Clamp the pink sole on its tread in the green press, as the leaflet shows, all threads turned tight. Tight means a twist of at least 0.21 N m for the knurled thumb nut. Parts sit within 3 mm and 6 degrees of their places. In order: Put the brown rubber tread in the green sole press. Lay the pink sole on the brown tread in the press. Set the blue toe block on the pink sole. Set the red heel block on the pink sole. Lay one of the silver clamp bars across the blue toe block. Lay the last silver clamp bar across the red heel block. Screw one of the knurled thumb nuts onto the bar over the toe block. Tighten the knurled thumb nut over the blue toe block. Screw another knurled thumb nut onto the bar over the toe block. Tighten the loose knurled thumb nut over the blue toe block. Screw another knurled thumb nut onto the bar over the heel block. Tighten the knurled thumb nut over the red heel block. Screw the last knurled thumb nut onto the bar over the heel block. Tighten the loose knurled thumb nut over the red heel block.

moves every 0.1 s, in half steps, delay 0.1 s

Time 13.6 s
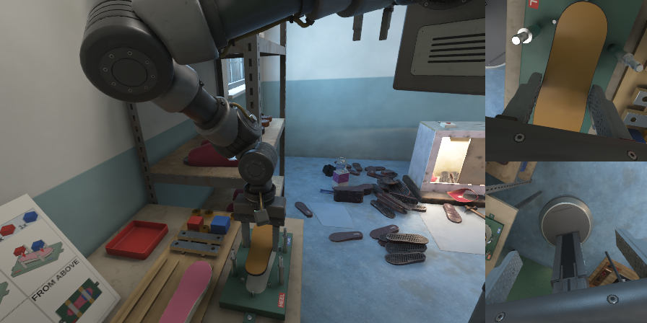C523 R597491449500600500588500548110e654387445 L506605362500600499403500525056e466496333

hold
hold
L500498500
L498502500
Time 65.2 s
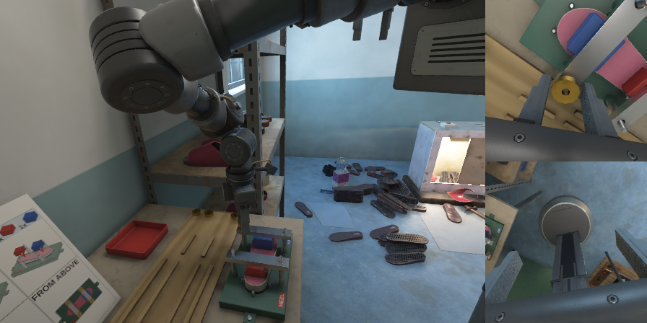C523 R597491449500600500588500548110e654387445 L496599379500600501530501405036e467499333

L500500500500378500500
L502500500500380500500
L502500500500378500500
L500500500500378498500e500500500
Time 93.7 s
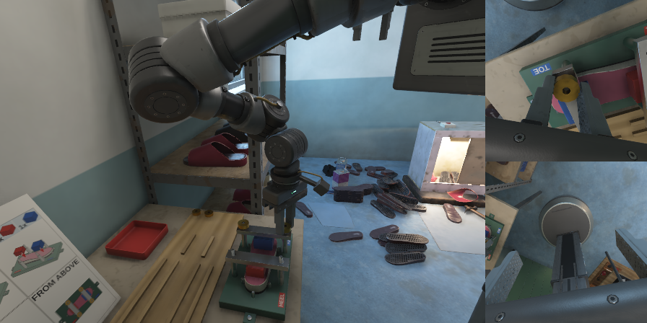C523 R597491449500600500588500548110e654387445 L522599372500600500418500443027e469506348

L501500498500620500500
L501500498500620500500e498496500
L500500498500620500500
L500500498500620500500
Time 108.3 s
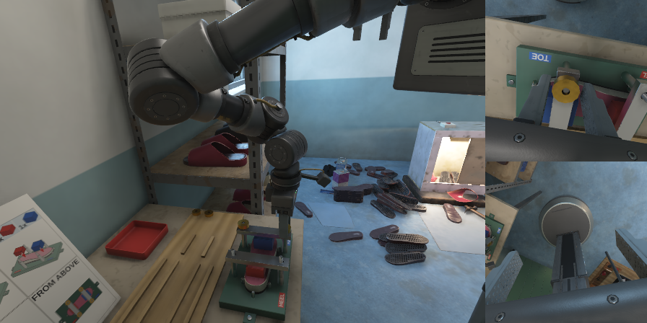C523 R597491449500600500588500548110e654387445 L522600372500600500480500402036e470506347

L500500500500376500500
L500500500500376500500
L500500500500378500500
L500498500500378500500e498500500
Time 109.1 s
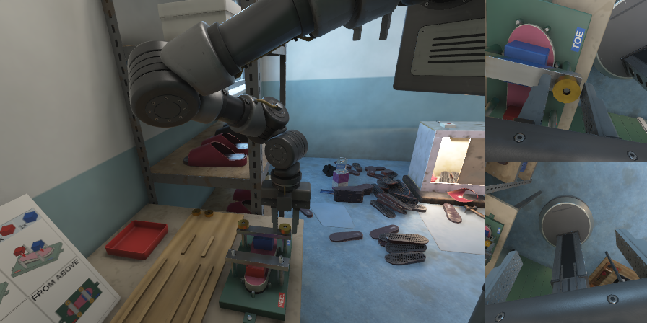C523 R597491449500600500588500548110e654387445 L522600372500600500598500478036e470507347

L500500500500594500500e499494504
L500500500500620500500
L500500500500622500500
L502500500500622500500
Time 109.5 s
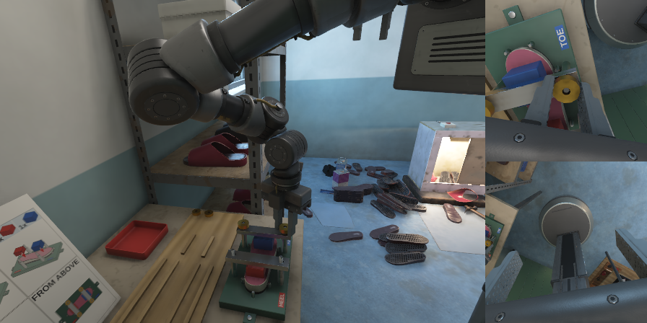C523 R597491449500600500588500548110e654387445 L522600372500600500564500423027e470506347

L502500500500624502500e500500506
L502500500500624502500
L502500500500624502500
L501500498500624500500e499496502
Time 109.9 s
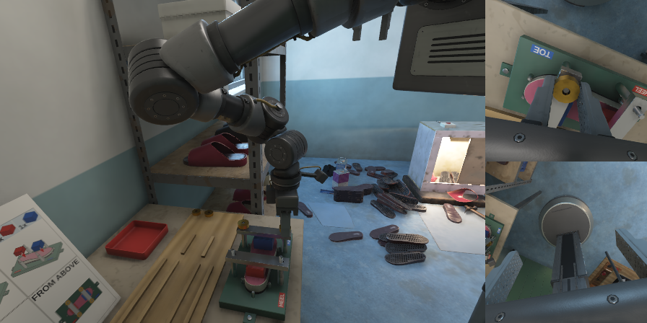C523 R596491449500600500588500548110e654387445 L522600372500600500480500402027e470506348

L501500498500624500500
L501500498500624502500
L501500498500624502500
L501500498500624500500e499496504
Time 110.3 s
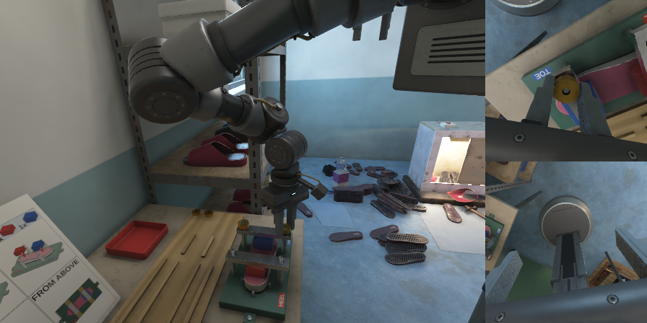C523 R597491449500600500588500548110e655387445 L522600372500600500411500455027e469506348

L500500498500622500500
L500500498500624502500
L500500498500624502500
L500500498500624502500
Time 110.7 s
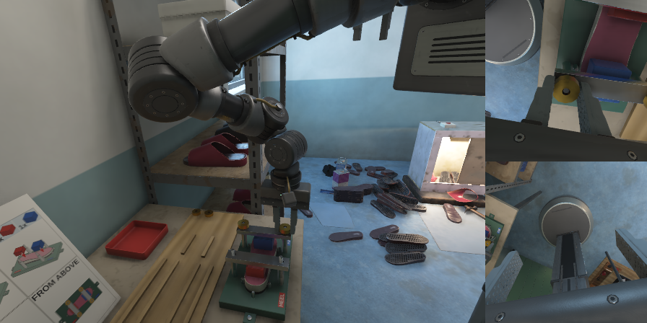C523 R597491449500600500588500548110e655387444 L522600372500600500409500542027e469505348

L500500498500624502500e500496506
L500500498500624502500
L500500498500624502500
L500500498500624502500
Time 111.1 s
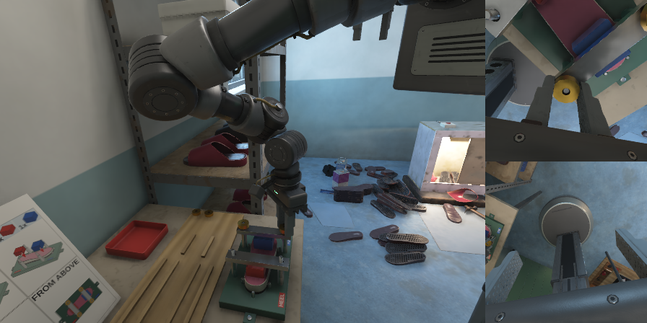C523 R597491449500600500588500548110e654387445 L522600372500600500476500597027e469505349

L500500498500614502500e498496507
L500500498500574502500
hold
hold
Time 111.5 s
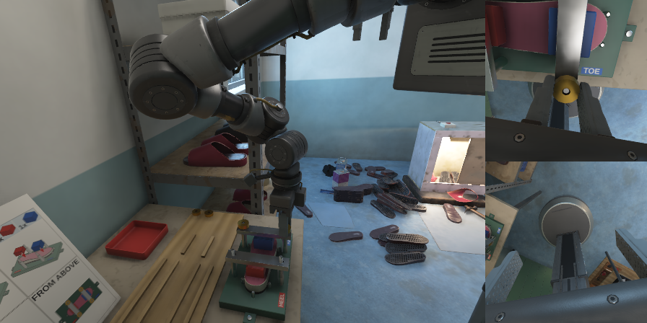C523 R597491449500600500588500548110e654387445 L522600372500600500541500591027e469504350

L500500498500500500500
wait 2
L500500498500498500510
L500500498500488500509
L500500498500448500500
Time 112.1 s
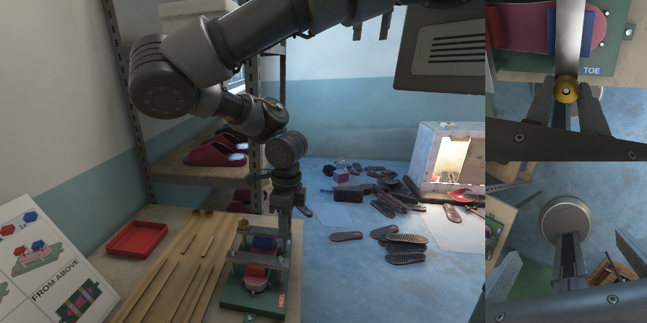C523 R597491449500600500588500548110e654387445 L522600372500600500540500592027e469504350

L500500500502406500500
L500500502502384500500
L500498502500382500500
L500498500500382500500e501500504
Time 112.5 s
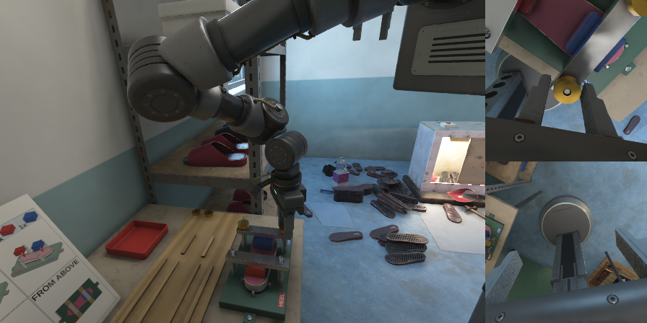C523 R597491448500600500588500548110e654387445 L522600372500600501474500597036e469505348

L500500502500382500500
L500500502500382500500
L500500500500380500500
L500500500502380500500e501500498
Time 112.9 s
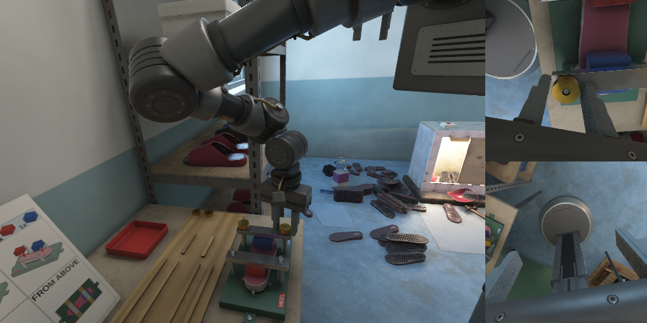C523 R597491449500600500588500548110e654387444 L522600372500600500410500544036e469505349

L500500498500380500500
L500500500500382500500
L500500500500382500500
L500500500500382500500e498500499
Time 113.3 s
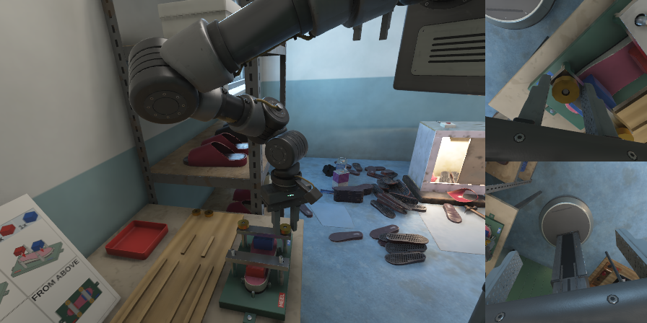C523 R597491449500600500588500548110e654387445 L522600372500600500409500460036e470506348

L500500500500380500500
L502500500502382500500
L502500500502382500500
L500500500500380498500e500498500
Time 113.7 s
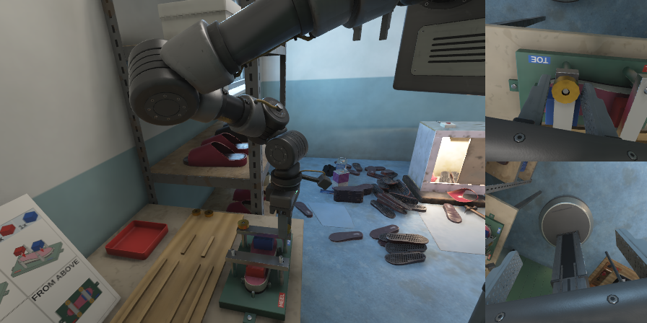C523 R597491449500600500588500548110e654387445 L522600372500600501472501404036e470506347

L500498500500380498500
L500498500500380500500
L500500500500380500500
L500500500500380500500e500500502
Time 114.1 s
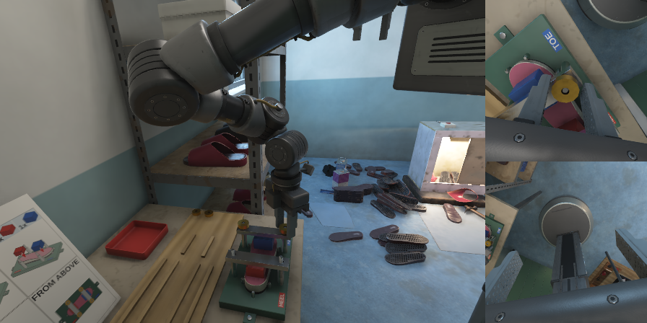C523 R597491449500600500588500548110e654387445 L522600372500600500555500416036e470507347

L500500500500380500500
L500500500500380500500
L500500500500388498483
L500500500500428498500
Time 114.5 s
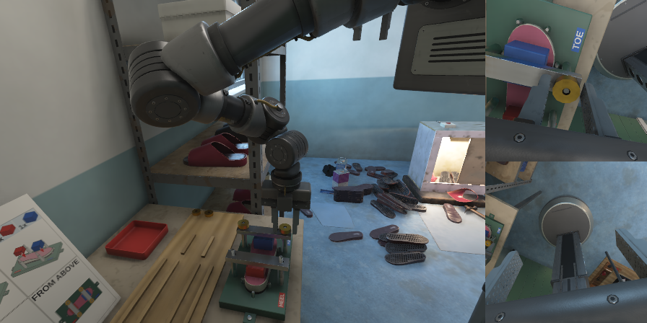C523 R597491449500600500588500548110e654387445 L522600372500600500599500488036e470507347

L500500500500478500500
L500500500500542502500e498498507
L500500500500592502500
L500500500500616502500
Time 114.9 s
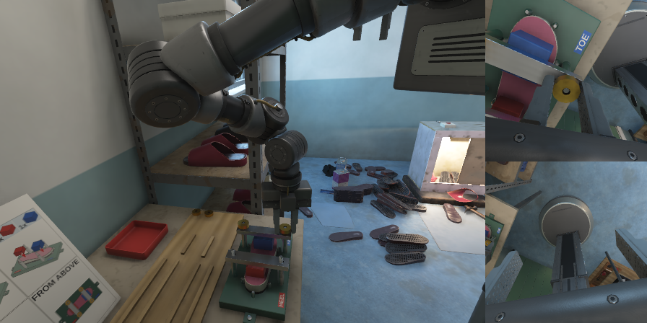C523 R597491449500600500588500548110e654387445 L522600372500600500599500487029e470507346

L500500500500620502500
L500500500500622502500e500496506
L500500500500622502500
L502500500500622502500
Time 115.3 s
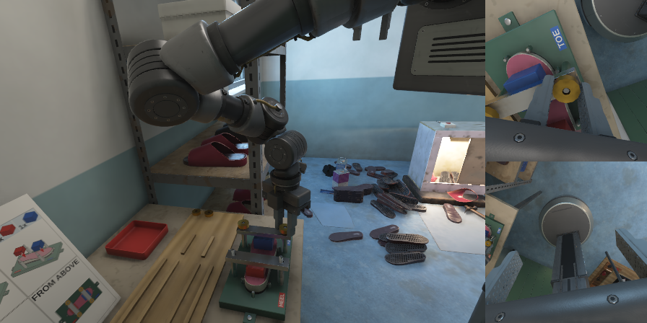C523 R597491449500600500588500548110e654387445 L522600372500600500554500416029e470507347

L502500500500620502500
L502500500500622500500e497496505
L502500500500620500500
L501500498500620500500
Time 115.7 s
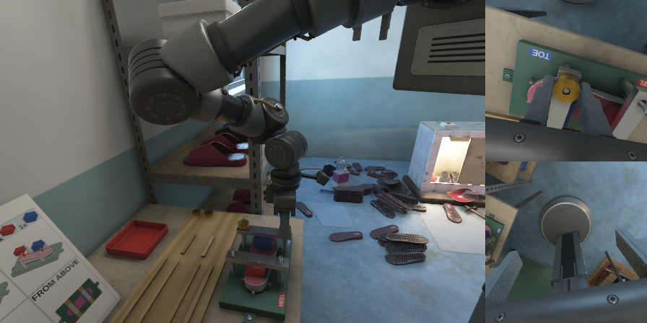C523 R597491449500600500588500548110e654387445 L522600372500600500470500405029e470506348

L501500498500620500500
L501500498500620500500
L501500498500622500500e499496504
L501500498500620500500
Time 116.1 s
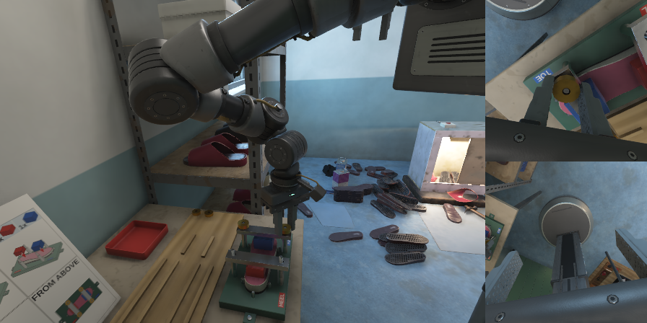C523 R597491449500600500588500548110e654387445 L522600372500600500407500462029e470506348

L501500498500620502500
L500500498500620502500
L500500498500620502500e499496504
L500500498500620502500
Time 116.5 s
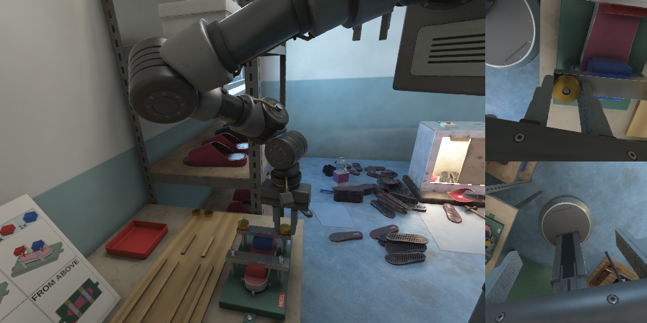C523 R597491449500600500588500548110e655387444 L522600372500600500412500547029e469506348

L500500498500620502500
L500500498500622502500
L500500498500612502500
L500500498500570502500
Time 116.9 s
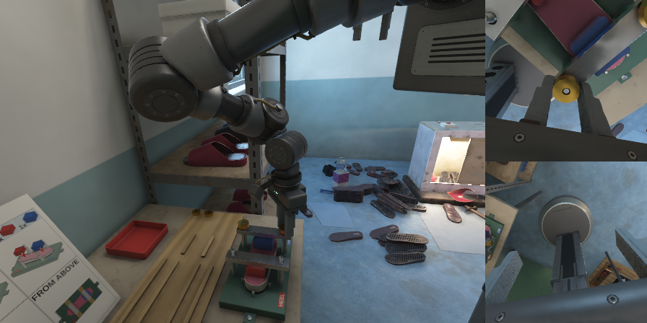C523 R597491449500600500588500548110e654387445 L522600372500600500479500598029e469505349

L500500498500528502500
hold
L500500498500502500500
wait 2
L500500498500546500500e497494505
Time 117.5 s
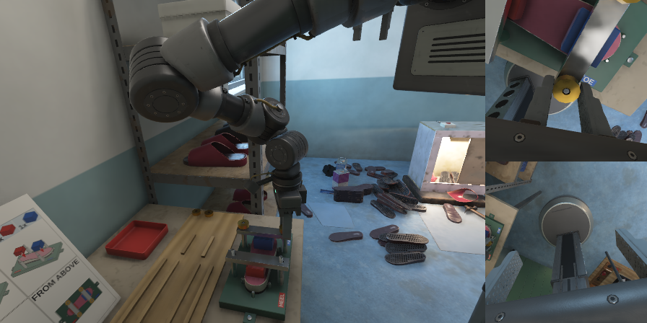C523 R597491449500600500588500548110e654387445 L522600372500600500500500600029e469505349

L500500498500582500500
L500500498500566500500
L500500498500526500500
hold
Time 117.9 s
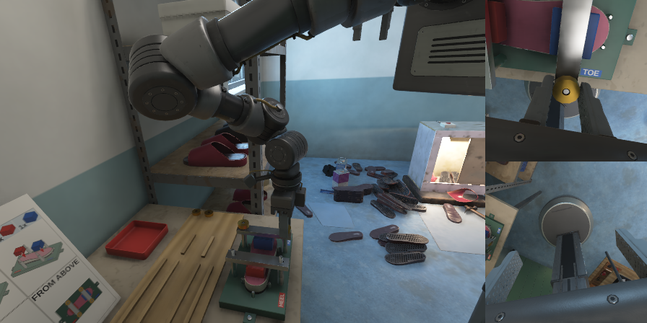C523 R597491449500600500588500548110e655387444 L522600372500600501537500593029e469505349

hold
L500498498500498500510
L500498498500488500508
L500498498500452500500
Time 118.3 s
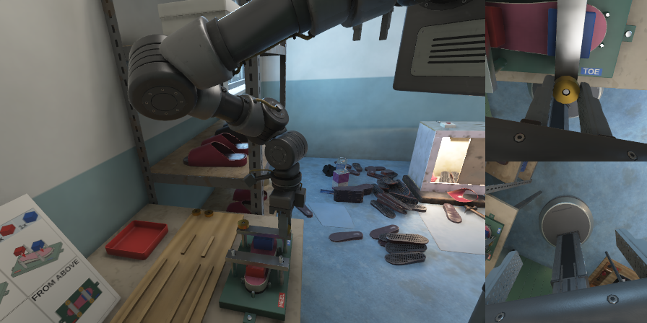C523 R597491449500600500588500548110e655387444 L522600372500600501539499592028e469505349

L500500500500414500500
L502500501500396500500
L502500501500400500483e499500502
L500500500500434500500
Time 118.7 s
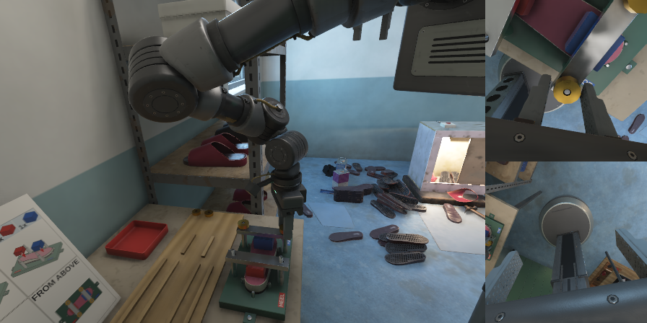C523 R597491448500600500588500548110e655387444 L522600372500600500480499598030e469505349

L500500498500478500500
L500500498500538500500
L500500498500578500500
L500500498500562500500
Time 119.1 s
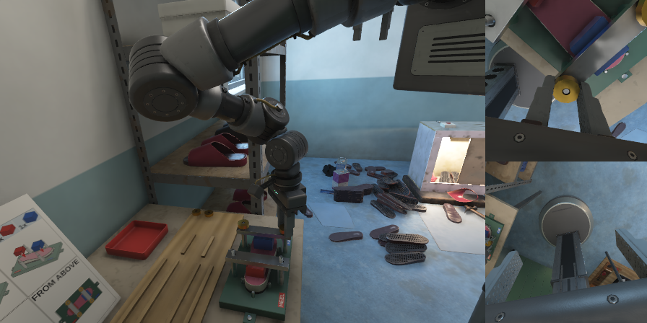C523 R597491449500600500588500548110e654387445 L522600372500600501479499598027e469505349

L500500498500528500500
hold
hold
L502500500500502500513
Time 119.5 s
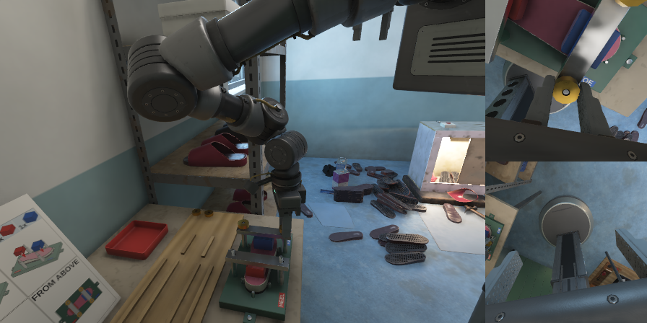C523 R597491449500600500588500548110e654387445 L522600372500600501498499600027e469505348

hold
hold
hold
L500496500500502500500
L500478500
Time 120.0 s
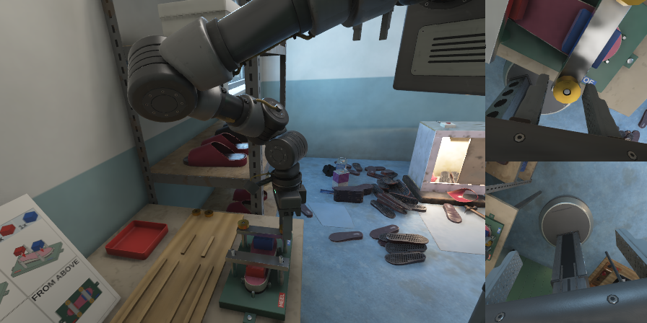C523 R597491449500600500588500548110e654387445 L522600372500600501499499600040e469505348

L497458503500496500500
L485446514500476500500
L468448529500452500500e484448512
L448476546498422500500
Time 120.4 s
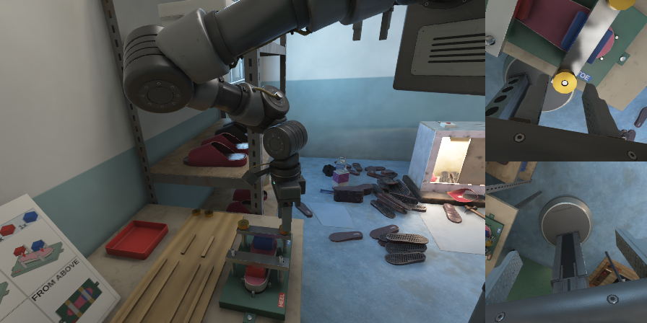C523 R597491449500600500588500548110e654387445 L521593373500600501492499600040e468500349

L432506558498400500500
L425522564500390500500
L423524564502388500500
L424524566502386500500
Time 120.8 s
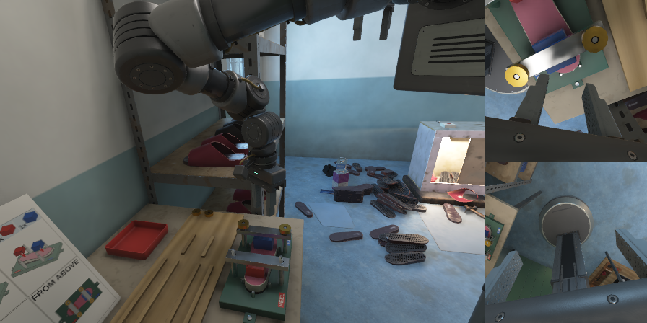C523 R597491449500600500588500548110e655387444 L508592384500600500432500574040e466494350

L424522566500388500500
L424522566500386500500e504504526
L424524566502386500500
L424524566500388502500
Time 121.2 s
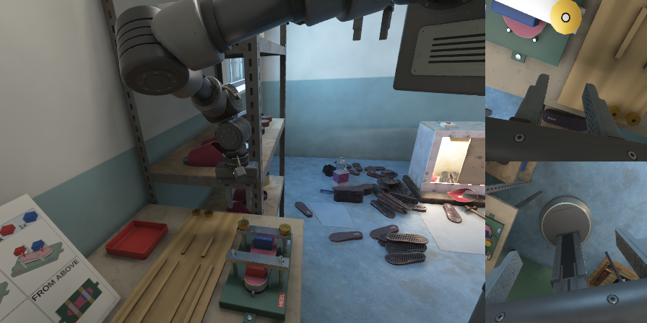C523 R597491448500600500588500548110e655387444 L492597398501600500400501500040e467495353

L425524564500388502500
L423522564500388502500
L427522562500392500500
L442518549500412500500
